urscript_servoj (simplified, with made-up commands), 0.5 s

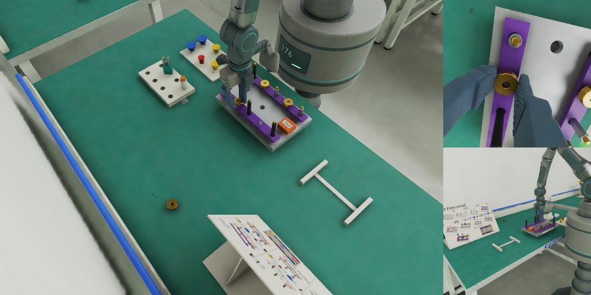R joints -5 38 128 2 16 -83, 429 40 896, -5 1 -100, -100 7 5, 28. Torso joints 281. Base. Camera 872 547 1652, -31 -45 -84, -79 61 -3
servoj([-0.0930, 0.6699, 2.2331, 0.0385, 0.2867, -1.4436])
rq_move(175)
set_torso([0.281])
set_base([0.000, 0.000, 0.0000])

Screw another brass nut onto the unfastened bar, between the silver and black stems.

servoj([-0.0966, 0.6694, 2.2366, 0.0858, 0.2808, -1.2094])
rq_move(202)
set_base([0.000, 0.000, -0.0001])
